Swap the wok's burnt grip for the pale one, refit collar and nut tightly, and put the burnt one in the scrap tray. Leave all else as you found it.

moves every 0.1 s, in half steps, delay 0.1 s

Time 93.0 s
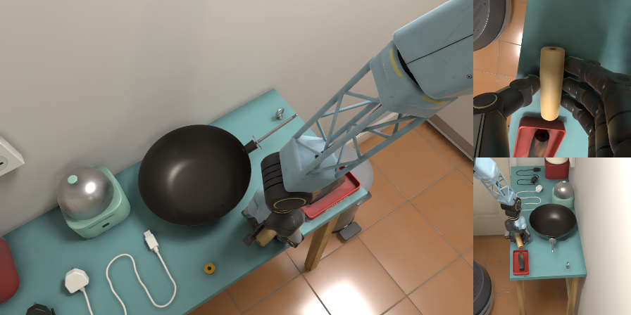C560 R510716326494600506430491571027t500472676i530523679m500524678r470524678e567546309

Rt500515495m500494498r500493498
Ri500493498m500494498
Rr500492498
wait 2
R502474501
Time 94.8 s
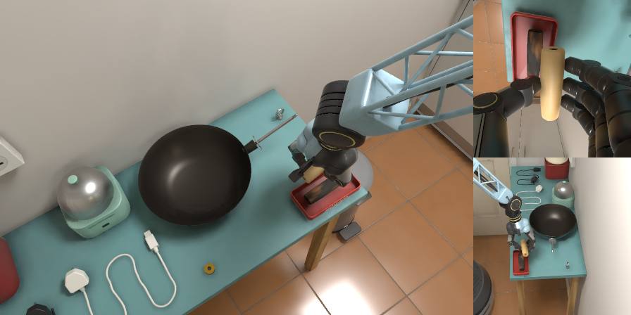C560 R538688354503597524438483577026t500474676i530523678m500523678r470523678e585530287

R524478603516510494500e489514522
R511484605514510494500e486522533
R504490607514510494500e479528544
R493496604514510494500e473532549
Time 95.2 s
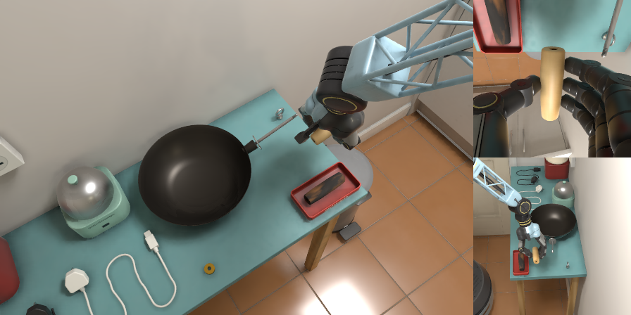C560 R544684376509594533443478579026t500474676i530523678m500523678r470523678e584532291

R486502592514508494500e472532546
R477506558512504495500
R468510524507502498500
R474508503504502499500
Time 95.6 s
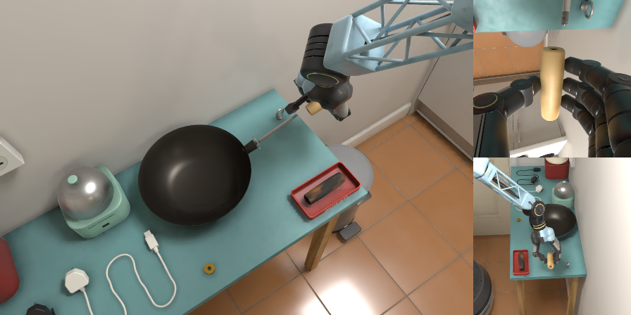C560 R541684395515590540446473580026t500474676i530523678m500523678r470523678e578539301

hold
hold
hold
hold
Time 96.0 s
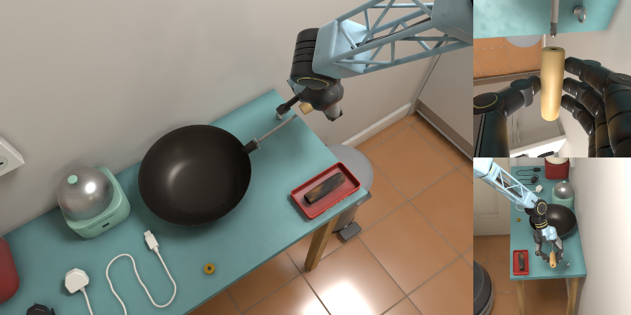C560 R539685395516590541447472580026t500474676i530523678m500523678r470523678e576540302

hold
R497500497
R493502496
R492504493502502499500
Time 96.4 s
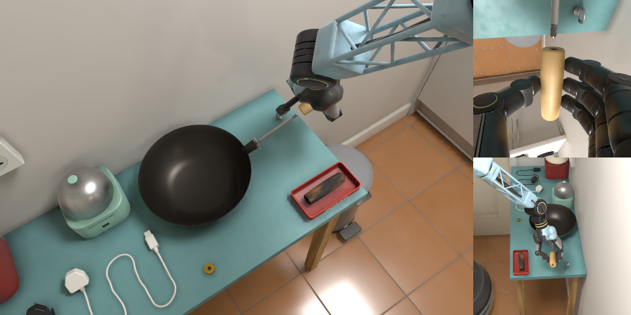C560 R538685394516590541447472580026t500474676i530523678m500523678r470523678e576540302

R492504493
R491504495
R493502496
R495504496
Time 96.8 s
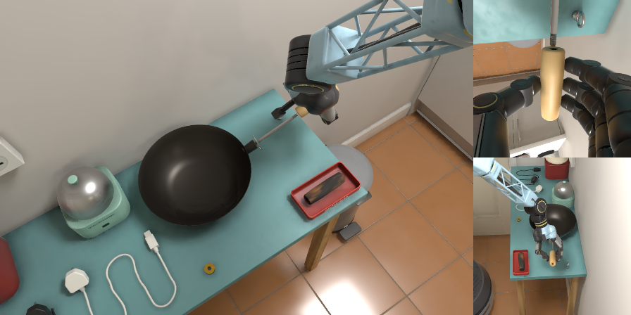C560 R536686393516589542447472580026t500474676i530523678m500523678r470523678e573540302

R493502496
R493502496
R493502496
R493502496
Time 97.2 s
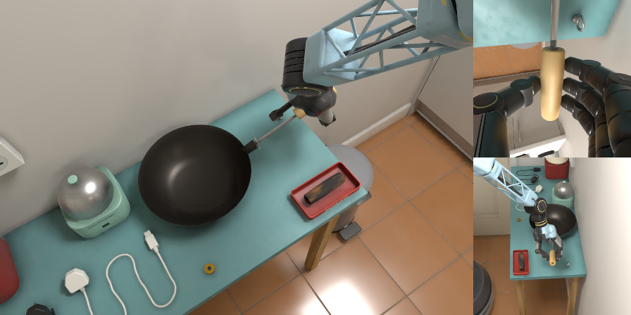C560 R535686393517589542448472580026t500474676i530523678m500523678r470523678e572540302

R493502496
R491502495
R491502495
R493504496
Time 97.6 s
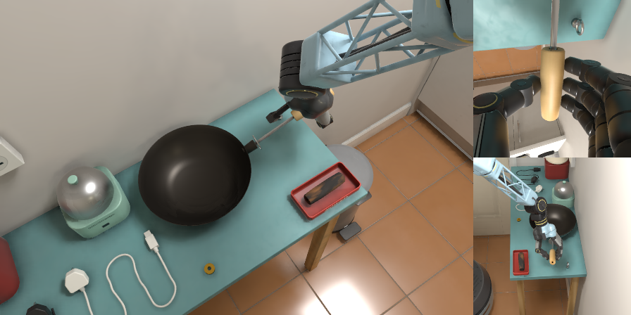C560 R534687392517589542447472580026t500474676i530523678m500523678r470523678e572540302

R495502496
R500498500
hold
hold
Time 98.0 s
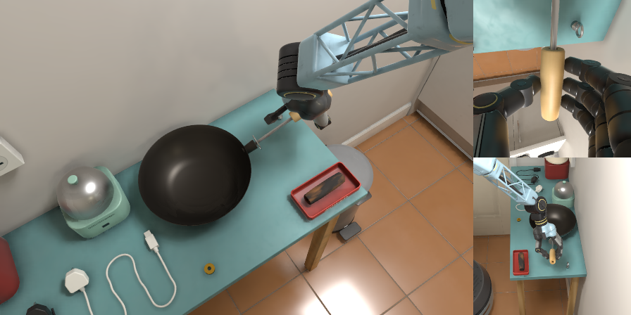C560 R533687392517589542447472580026t500474676i530523678m500523678r470523678e571540302

R500500500
hold
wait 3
R498498499
hold
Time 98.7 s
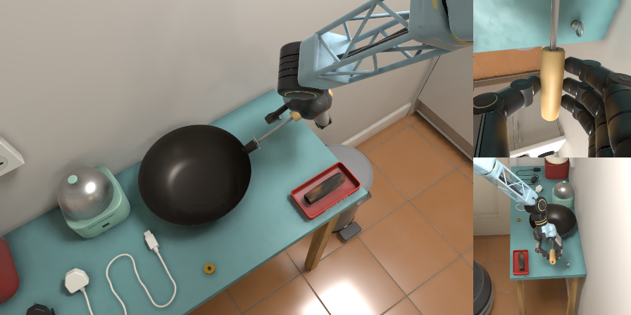C560 R533687392517589542447472580026t500474676i530523678m500523678r470523678e571540302

R498500501
hold
R500502500
R501502498
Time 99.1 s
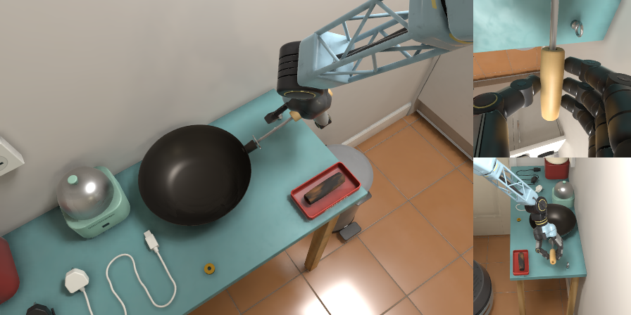C560 R533687392517589542447472580026t500474676i530523678m500523678r470523678e571540303

R501502496
R501498496
hold
R498498499
